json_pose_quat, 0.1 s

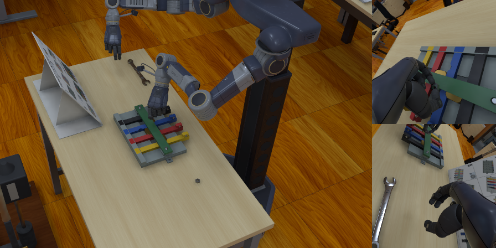R 444 -439 972, 0 0 -100, 36 93 0, 35, tips 14 22 124, 24 71 125, 7 71 126, -10 40 66, -22 39 59. L 440 -29 924, 0 1 -100, -67 -75 -1, 5, tips 18 -32 107, 18 -60 108, 6 -45 62, -10 -43 56, -22 -42 51. Base. Camera 1056 1321 2307, -36 -63 -69, -89 45 5
{"right": {"position": [0.444, -0.439, 0.972], "rotation": [0.000, 0.182, 0.983, 0.001], "gripper": 0.035, "thumb": [0.014, 0.022, 0.124], "index": [0.024, 0.071, 0.125], "middle": [0.007, 0.071, 0.126], "ring": [-0.010, 0.040, 0.066], "little": [-0.022, 0.039, 0.059]}, "left": {"position": [0.440, -0.029, 0.924], "rotation": [0.004, -0.934, 0.357, 0.002], "gripper": 0.005, "thumb": [0.018, -0.032, 0.107], "index": [0.018, -0.060, 0.108], "middle": [0.006, -0.045, 0.062], "ring": [-0.010, -0.043, 0.056], "little": [-0.022, -0.042, 0.051]}, "base": [0.000, 0.000, 0.000]}

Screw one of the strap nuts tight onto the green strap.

{"right": {"thumb": [0.015, 0.021, 0.124], "index": [0.024, 0.070, 0.125], "little": [-0.021, 0.040, 0.059]}, "left": {"position": [0.449, -0.079, 0.923], "rotation": [-0.001, -0.939, 0.345, 0.000], "gripper": 0.000, "thumb": [0.018, -0.038, 0.104], "index": [0.019, -0.053, 0.105], "little": [-0.021, -0.041, 0.051]}}
